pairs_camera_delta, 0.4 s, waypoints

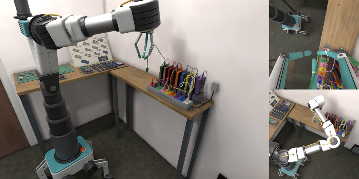R 52 -206 955, -13 89 44, 94 -2 33, 21, tips 0 -17 200, 15 9 200, -15 9 200. Base. Camera 1358, 0 -88 -47

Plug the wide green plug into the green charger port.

position x=-20 y=+71 z=+25 rotation rx=+5.3 ry=-3.2 rz=-13.5 grip=-1 index index_x=+1 index_y=+0 index_z=+0 middle middle_x=+0 middle_y=+0 middle_z=+1 | base forward=+0 left=+0 turn_left=+0.0
